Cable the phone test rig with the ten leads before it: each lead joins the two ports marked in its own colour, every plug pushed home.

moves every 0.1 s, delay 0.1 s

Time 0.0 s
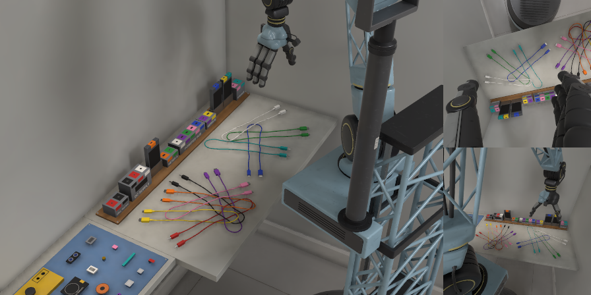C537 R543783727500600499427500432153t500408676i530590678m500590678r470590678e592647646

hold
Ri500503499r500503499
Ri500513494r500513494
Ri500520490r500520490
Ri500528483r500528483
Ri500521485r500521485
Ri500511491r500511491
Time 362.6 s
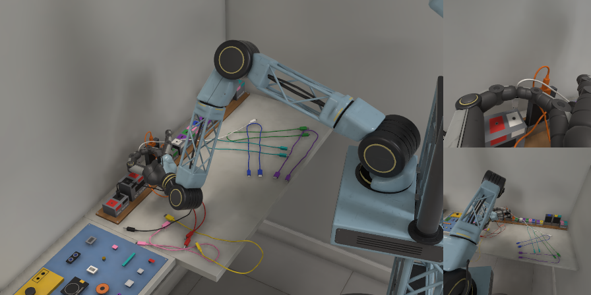C537 R427831670439497579579497561000t500488658i530618662m500508660r470617663e511731655

Ri500498502r500498502
hold
hold
R500503500501500500500i500499501r500499501
R501507499502500500500i500499501
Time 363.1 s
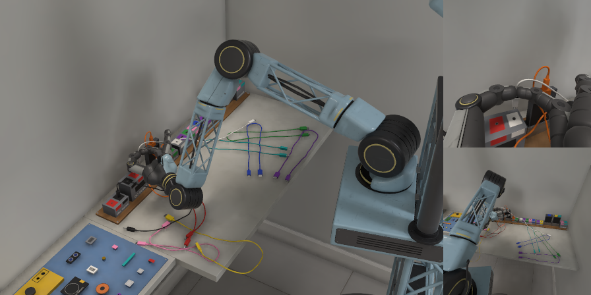C537 R427831670438497579579497562000t500488658i530616664m500508660r470615665e511731655

R501510498503500501500
R501510498
R501509499502500501500i500500499
R501508500502500501500i500501499r500500499
R501508500i500500499
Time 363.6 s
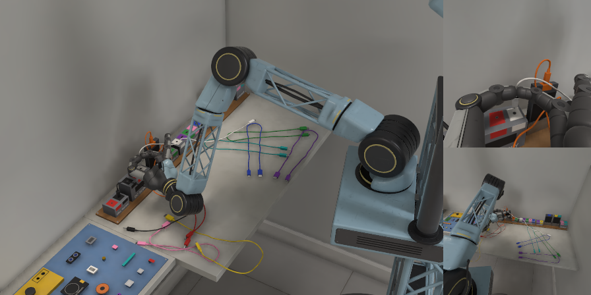C537 R428835670438493578579496562000t500488658i530614665m500508660r470615665e508737654

R499506501r500499500
R498503503i500499501
R498503503r500500501
R499504503i500501500r500501500
R499504502
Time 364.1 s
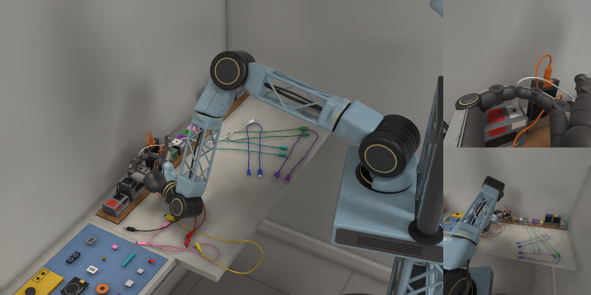C537 R427837670438492578579496561000t500488658i530615665m500508660r470615665e508739654

R500504501t500504498i500501499m500494497r500501499
R500505500m500493496r500500499
R501505500t500505497
R501505500i500499500m500492495
R501505500t500506496i500499501m500491494r500500501
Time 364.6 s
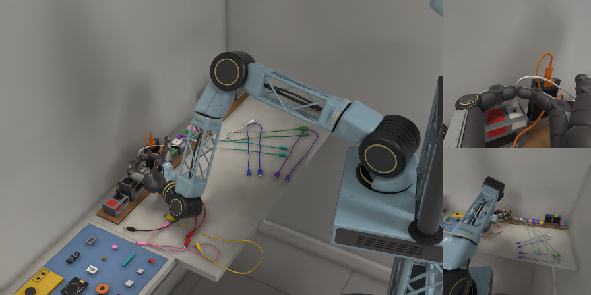C537 R427838671438491578579496561000t500488658i530616664m500508661r470615664e508740654

Ri500499501m500490494r500499501
hold
Rt500507495i500498501m500488493r500498501
hold
Rt500508495i500498501m500487492r500499501
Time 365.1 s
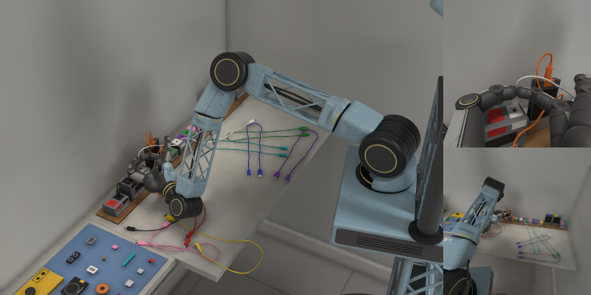C537 R427838671438491578579496561000t500488658i530613666m500508661r470613666e508740654

hold
Rt500509494i500499501m500486491r500498502
hold
Rt500510494i500498502m500484490r500497502
R501503499
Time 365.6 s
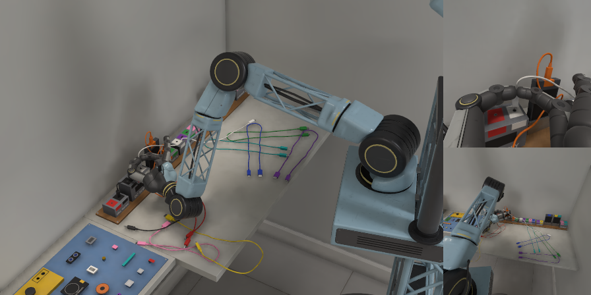C537 R427838671438491578579496561000t500488658i530612667m500508661r470612667e508740654

R501499499t500511493i500497502m500483489
R501495500
R501493500t500512493i500498501m500481488r500498501
R500491500
R500492500t500513492i500499501m500480486r500498501
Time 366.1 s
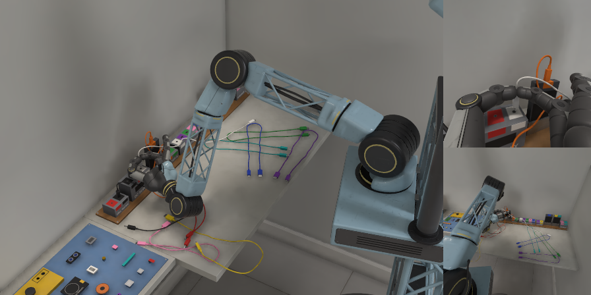C537 R427836671438492578579495562000t500488658i530608669m500508661r470608669e508737654

R500492500
R500493500t500514491i500498501m500478485r500499501
R500492500
R500492500i500498501m500477483r500498501
R500493500t500515490i500498501m500476483r500497501
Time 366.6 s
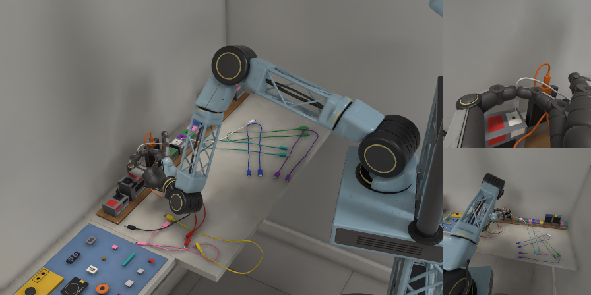C537 R427832671438492578579495562000t500488658i530606670m500508661r470607670e509734654

hold
Rt500516489i500498501m500475482r500498501
hold
Ri500498501m500474480
Rt500517488i500497502m500473480r500498501
Rt500515490i500494503m500476483r500495503
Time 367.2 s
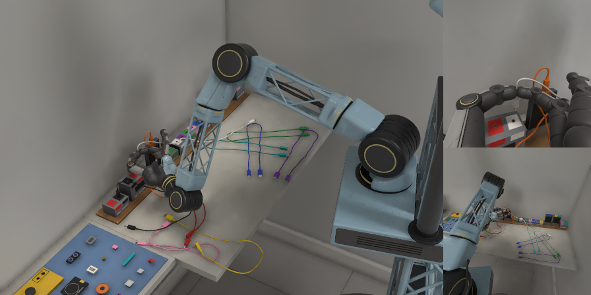C537 R427831671438492578579495561000t500488658i530603672m500508661r470603672e510733654

Rt500512492i500492504m500481487r500492504
Rt500511493m500482488r500493504
Ri500496502
Rr500498501
hold
R501502500
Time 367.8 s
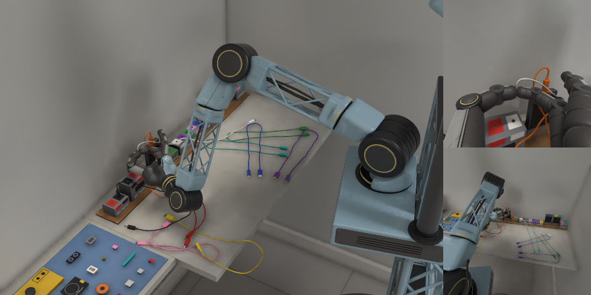C537 R427831671438492578579495561000t500488658i530595676m500508661r470595677e510733654

R501505499
R502508498500500501500
R502508497499500502500
R502508497
R501508497499500501500
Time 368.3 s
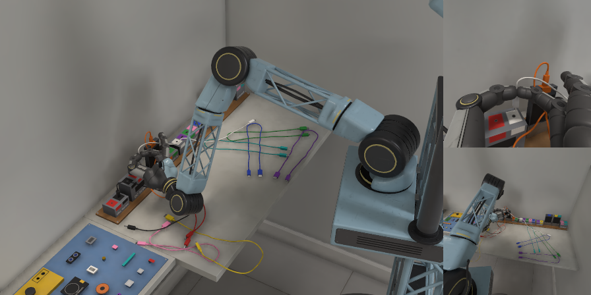C537 R428834670439492578579497562000t500488658i530595676m500508661r470594677e509737654

R501508499
R499506501
R499503502
R498502502
R498502502
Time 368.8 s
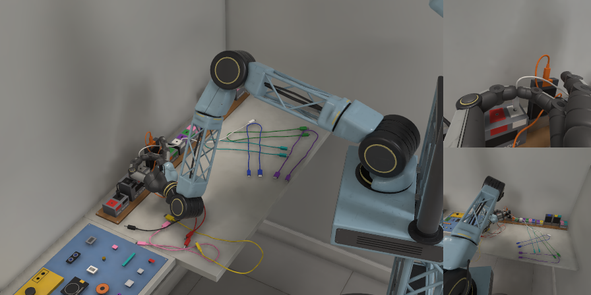C537 R428837670439492578579498561000t500488658i530595676m500508661r470594677e508739654

R499502502
R499503501
hold
R500502500
R501502500
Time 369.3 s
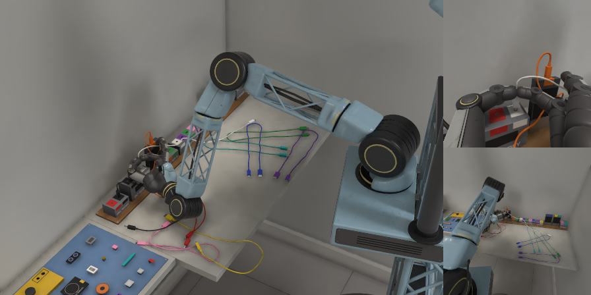C537 R427838670439492578579498562000t500488658i530595676m500508661r470594677e508740654

R501502500
R501502500t500513492m500479486
Rt500515490m500476483
Rt500517488m500473480
Rt500519487m500470477
Rt500521485m500468474
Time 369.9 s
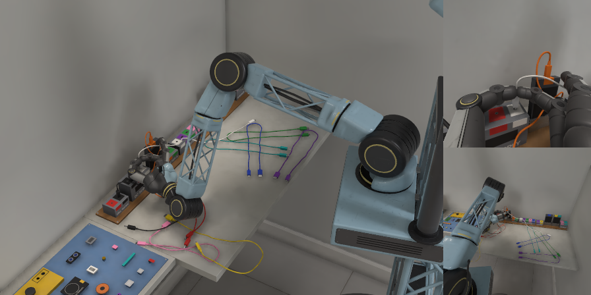C537 R427839670439492578579498562000t500488659i530595676m500508661r470594677e508740654

Rt500522484m500467472
Rt500522483m500466471
hold
R501501499
R501502498
R501503497
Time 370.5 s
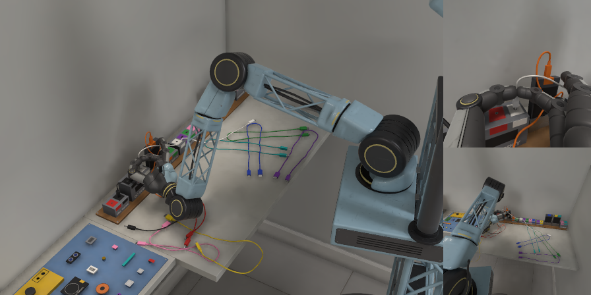C537 R427839670439491578579498561000t500489659i530595676m500508661r470594677e508741654

R501505498
R501507498
R501507498
R501508499
R501508499
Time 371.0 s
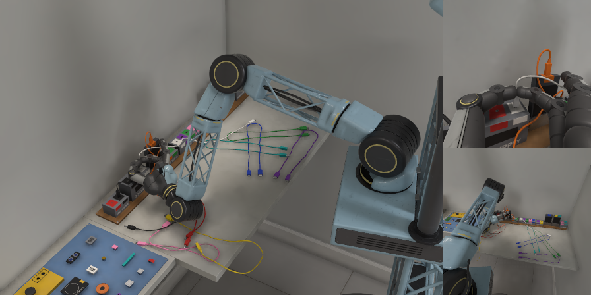C537 R427840670439491578579498561000t500489659i530595676m500508661r470594677e507742654

R501507498
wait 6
R501508498
R501510497
hold
hold
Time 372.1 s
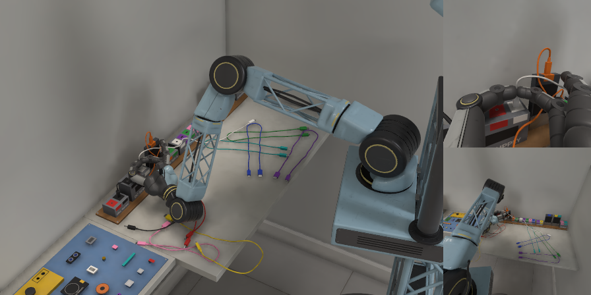C537 R427840670439490579579498561000t500489659i530595676m500508662r470594677e507743654

R501507497
R501504498
R501502498
R501500498
R501499498
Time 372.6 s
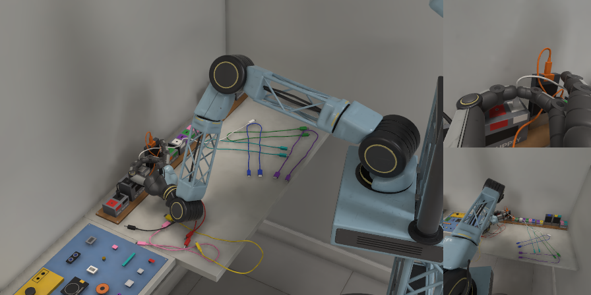C537 R427840670439491578579498561000t500489659i530595676m500508662r470594677e507742654

hold
R501498498
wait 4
R500499499t500520485i500503499m500469474r500503498
Rt500510492i500514492m500483486r500515492
R503499496t500497498i500517491m500502496r500517490
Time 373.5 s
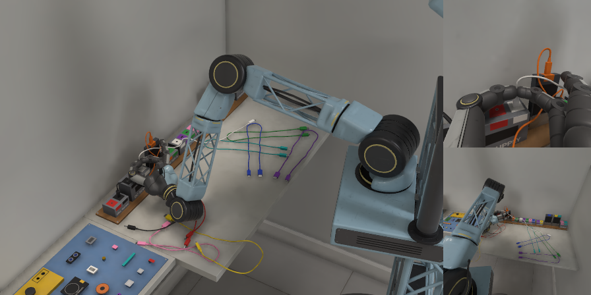C537 R427840670439491578579498561000t500489659i530597676m500508662r470596676e507742654

R506499492t500492500i500520487m500509499r500522486
R510498486t500491500i500517488m500510499r500518487
R514497484t500499500i500512490m500503501r500513490
R518495491499500499500t500499499i500507494m500501500
R525494500499501496500t500497499m500503500
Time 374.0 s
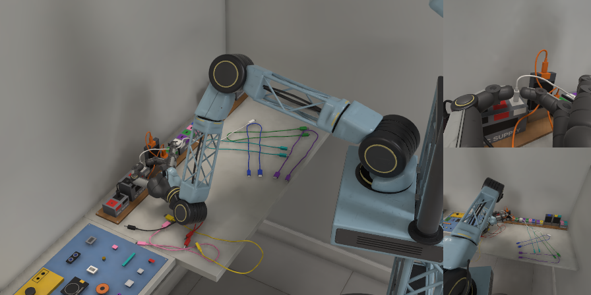C537 R432839665438492578579498562010t500482658i530622659m500515660r470623658e507740653

R538493514498501489500i500504496m500505500
R549494526497501482500
R554496535496501476500
R553498538495501474500i500504496
R550500541494499473500i500503497
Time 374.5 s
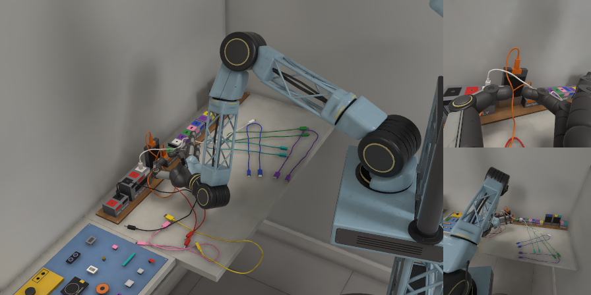C537 R454837676440513579576479561017t500479658i530622660m500520660r470625657e521718663

R550501543494498472500
R548501545493496471500
R546501545492495471500
R544502546492493472500
R542503547491492473500i500503497e546458500
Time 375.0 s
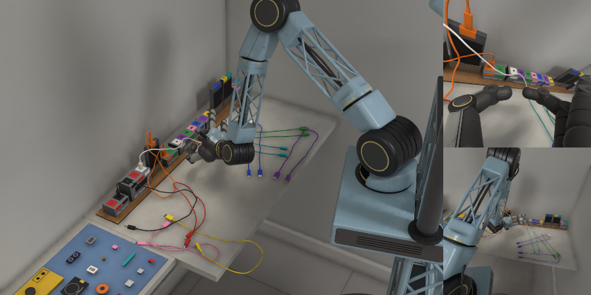C537 R479839698450549572554453570018t500479657i530621660m500520660r470625657e545691667

R540504547491491474500
R538503546490490476500
R536504545490490477500i500503497
R534505546490489478500
R532507546489488479500
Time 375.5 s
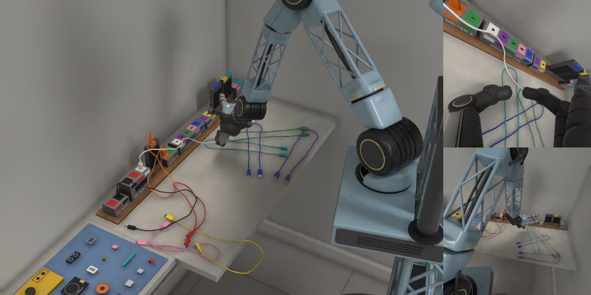C537 R500841723467577554517448584018t500479657i530620662m500520660r470625657e559678666

R531508547488488480500i500503497
R529509547488487481500
R529511549488486482500i500503497
R530514551488486482500i500507494e474532513
R528518550488488485500e480540523
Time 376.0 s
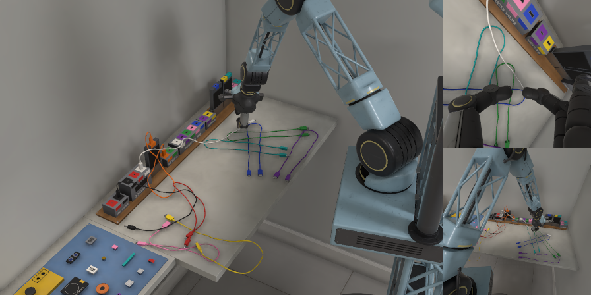C537 R516847748486594530480467592018t500479657i530617663m500520660r470625657e551687668

R522522544490490488500i500508493e489542529
R516521530494494493500i500503497e495533524
R508517516498498497500e498521515
R501510504
R500504500501500500500
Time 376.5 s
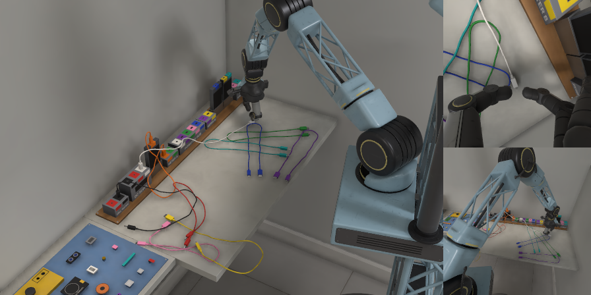C537 R524856764497599516465484592018t500479657i530624657m500520660r470625657e548701678

hold
R500499499
hold
hold
hold
R496503496500502500500m500499500
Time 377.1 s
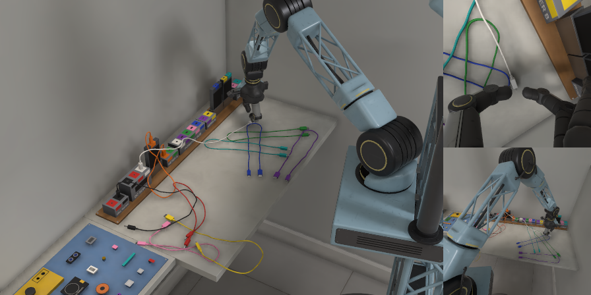C537 R524857764497598517465483592018t500479657i530625657m500520660r470625657e548701678

R492507491500505500500
R490509489500506500500
R490508489500506500500
R491507490500506500500
R491508490500506500500
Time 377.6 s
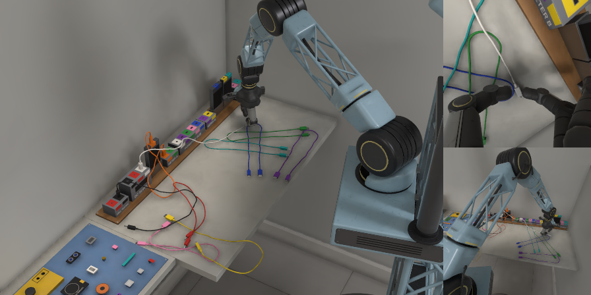C537 R520860760498598517473483595017t500479657i530625657m500519660r470625657e542703675

R493508491500505500500
R495508493500504500500
R497508497
R499507499
R500506500
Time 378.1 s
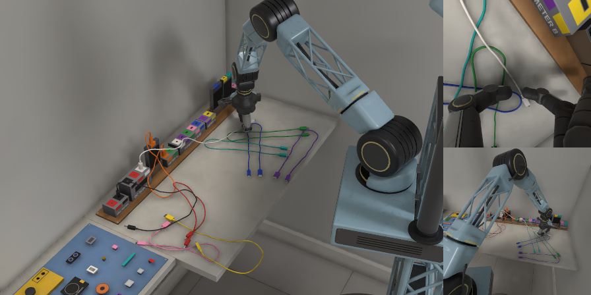C537 R517865756500598517480483596017t500479657i530625657m500519660r470625657e538706673

R500506500
R500506500
R500505500
R500505500t500500501
R500505500
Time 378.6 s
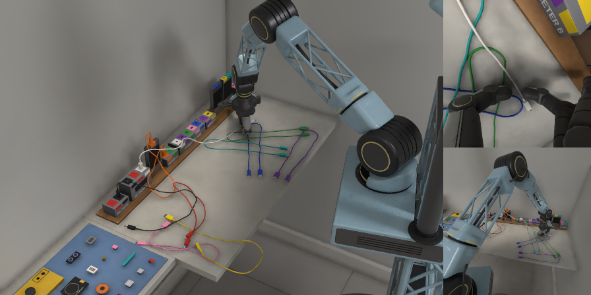C537 R517867756500599517480483596017t500479657i530625657m500519660r470625657e538708674

R500505500
Rt500499502
hold
Rt500498503
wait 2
R502502503501498500500t500498503
R505500506501496500500
R508501508501496500500t500498503
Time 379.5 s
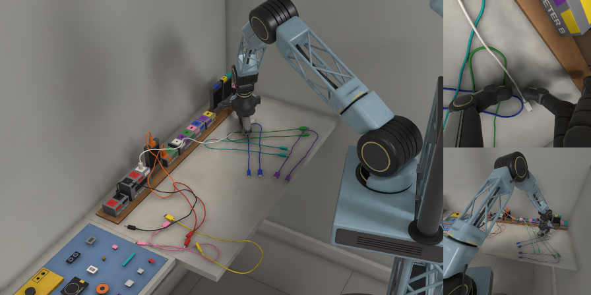C537 R518867757500599516478484596017t500479658i530625657m500519660r470625657e539708675

R509502508501495501500
R507502507501495501500
R508502507501495500500
hold
R503502502t500499501
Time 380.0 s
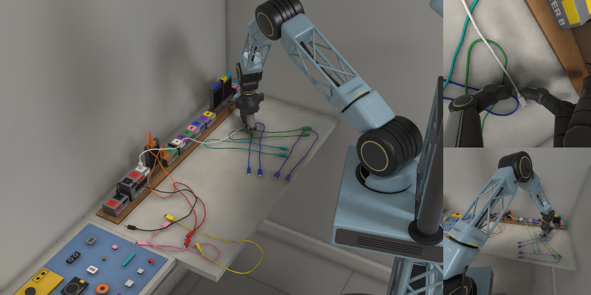C537 R521866760498599517470483594018t500478659i530625657m500519660r470625657e543707678

hold
hold
Rt500499500
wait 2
R501500501
R501498501t500502500m500498500
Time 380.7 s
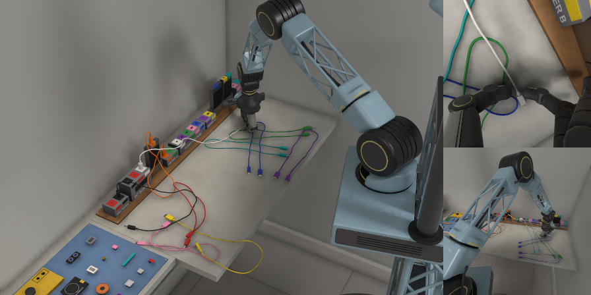C537 R521866760498599517470483594018t500478658i530625657m500519660r470625657e543707678

Rt500505500m500495500
R500500500
Rt500505500m500495500
Rt500504500m500495500
Rt500504500m500495500
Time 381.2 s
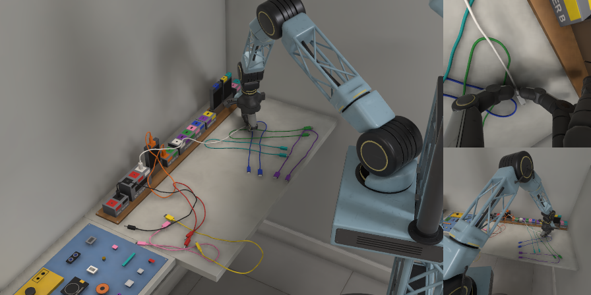C537 R522866760498598517470483594006t500484658i530625657m500513660r470625657e543707678

Rt500504499m500495500
Rt500505499m500495500
Rm500499500
Rt500501500m500501500
Rt500507495i500497503m500487492r500497503
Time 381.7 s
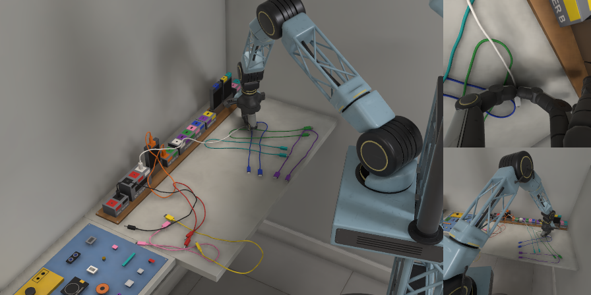C537 R522866760498598517470483594000t500488658i530625657m500510661r470625657e543707678

Rt500514490i500493506m500475482r500493506
Rt500520485i500493506m500467473
R500497500i500492506r500492506
R500494500t500517488i500492506m500472479r500492506
R500492500t500517488i500492506r500492506
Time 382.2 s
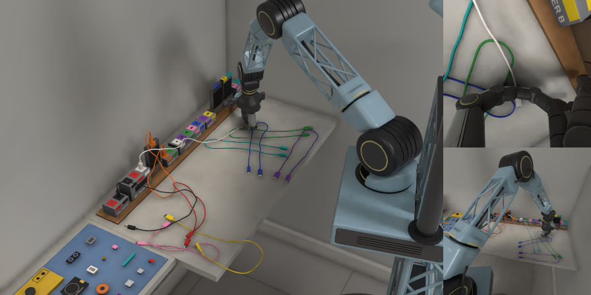C537 R521865760498598517470483594000t500490656i530615665m500506658r470615665e543706678

R500490500t500518487i500492505m500471477r500492505
R500487500i500492505r500492505
R501484499i500492505r500492505
R501481499i500492505r500492505
R500479500r500493504
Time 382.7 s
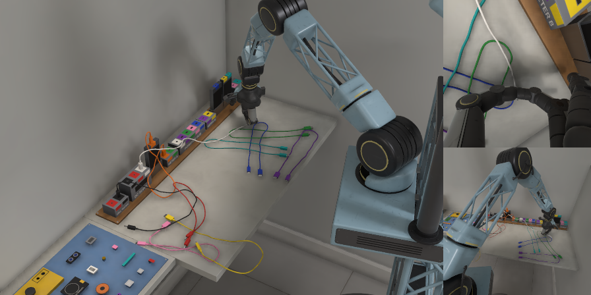C537 R522858760498598518470483594000t500490656i530603673m500506658r470603673e545701675

R500480500t500514490i500492504m500476482r500492504
R500484499t500511492i500491504m500481486r500491504
R500490500t500507494i500491504m500486490r500491504
Rt500503497i500491504m500492494r500491504
Rt500500499i500491503m500498498r500491503
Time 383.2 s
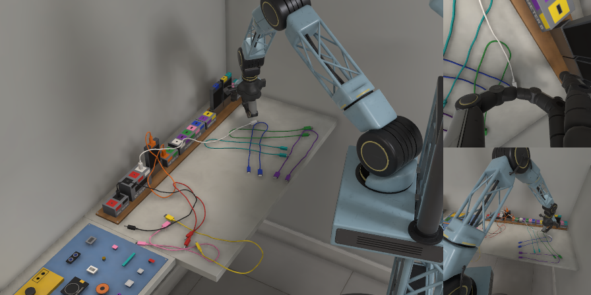C537 R522851760498598517470483594000t500488656i530591679m500506658r470590679e546697673

Rt500496501i500497501m500503501r500496501
Ri500506497m500503501r500506497
Ri500515493r500515493
Rt500503498i500518491m500495497r500519491
Rt500512493i500514493m500482488r500515493
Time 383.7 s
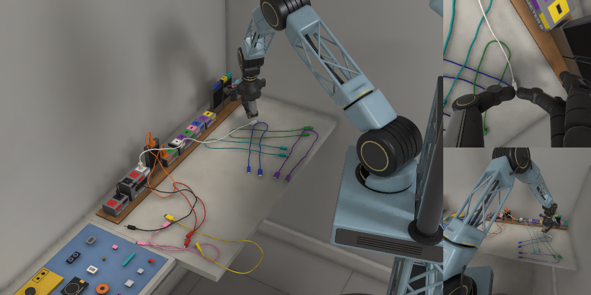C537 R522851760498598517470483594000t500485657i530599674m500508658r470599674e546697673

Rt500498501i500526482m500504502r500526482
Rt500499502i500521485m500504503
Rt500495502m500510503r500514489
R502503502t500493501m500511502r500506495
R505506504t500492501m500510501
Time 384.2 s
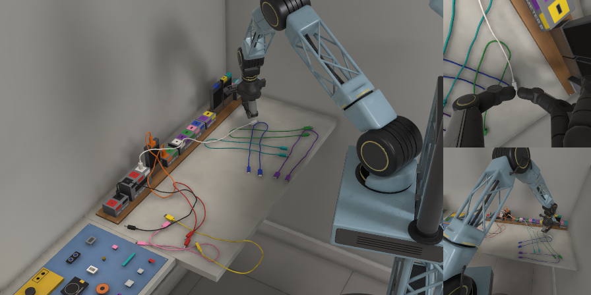C537 R522851761498598517470483594008t500483657i530624658m500514660r470624657e546697673

R507510506t500495500
R507512506t500498500m500502500
R505508504
Rm500499500
R501499500
